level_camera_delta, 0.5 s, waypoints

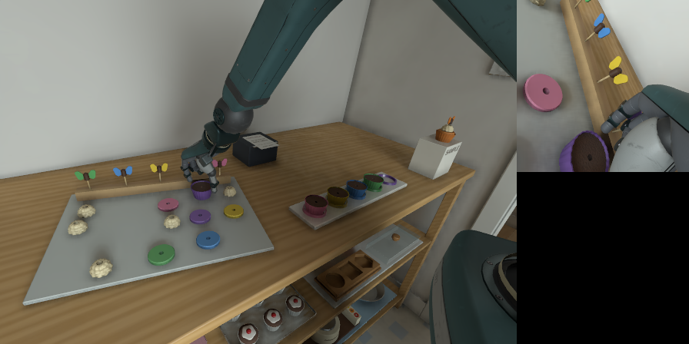R -122 344 573, 9 99 14, -84 0 54, 46, tips 15 5 124, 15 88 125, 6 43 74. Base. Camera 1213, 3 47 88, 100 -7 0

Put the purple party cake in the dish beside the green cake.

R500511500500500500498t500503500i500497500m500500500 B500500500
